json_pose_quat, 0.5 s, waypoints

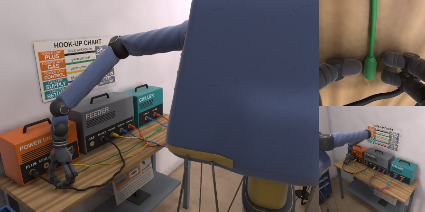R 736 27 6, -8 23 -97, -99 8 10, 28, tips 0 -26 158, 15 25 160, -15 25 160. Base. Camera -77 784 719, 36 -88 -31, -93 -38 -1
{"arm": {"position": [0.736, 0.027, 0.006], "rotation": [0.049, -0.669, 0.733, 0.114], "gripper": 0.028, "thumb": [0.000, -0.026, 0.158], "index": [0.015, 0.025, 0.160], "middle": [-0.015, 0.025, 0.160]}, "base": [0.000, 0.000, 0.000]}

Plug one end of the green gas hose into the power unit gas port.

{"arm": {"position": [0.736, 0.027, 0.005], "rotation": [0.050, -0.668, 0.733, 0.115], "gripper": 0.018, "thumb": [0.000, -0.021, 0.159], "index": [0.015, 0.020, 0.160], "middle": [-0.015, 0.020, 0.160]}}
